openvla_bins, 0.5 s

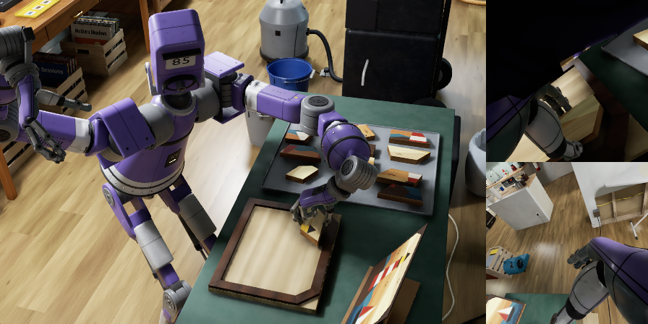R -338 -63 1207, 84 48 26, -31 81 -49, 96, tips 15 -12 123, 21 106 124, 4 106 125, -13 107 122. L 187 157 1621, 2 81 59, 95 17 -26, 49, tips 15 -15 125, 24 -78 125, 7 -78 126, -10 -44 56. Base. Camera 1151, -4 -80 -59

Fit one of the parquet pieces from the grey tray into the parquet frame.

128 128 128 128 128 128 255 128 128 128 128 128 128 128 128 128 128 128 128 136 136 134 128 128 128 92 127 130 129 128 127 128 128 127 128 128 128 128 128 128 128
